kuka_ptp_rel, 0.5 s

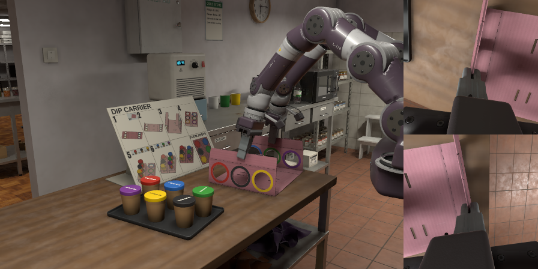R joints -11 33 12 94 -26 33 30, 529 -152 115, 22 -19 -96, 1 -98 20, 2. L joints -18 38 5 94 -24 37 35, 529 98 118, 20 19 -96, 1 -98 -19, 2. Torso joints 730. Base. Camera 18 1100 447, 54 -81 -23, -83 -55 -1

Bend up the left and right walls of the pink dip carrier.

R: PTP_REL {A1 3.33, A2 1.92, A3 3.33, A4 -1.32, A5 -14.09, A6 -0.18, A7 8.27}
R: GRIP(0.0)
L: PTP_REL {A1 3.08, A2 1.32, A3 3.08, A4 0.41, A5 -12.97, A6 -0.66, A7 7.55}
L: GRIP(0.0)
